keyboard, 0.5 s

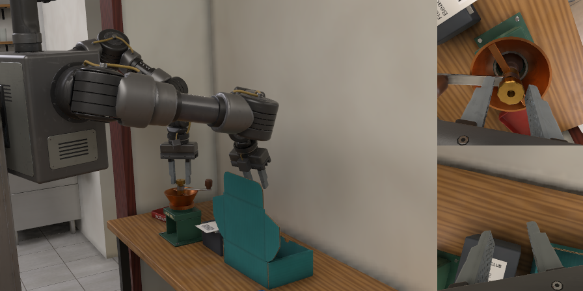R 99 467 1686, 24 91 35, 82 0 -58, 40. L -139 472 1776, 0 100 0, -97 0 23, 38. Base. Camera 664, -1 20 98, 100 4 0

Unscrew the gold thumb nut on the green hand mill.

L> f1 e1 x38
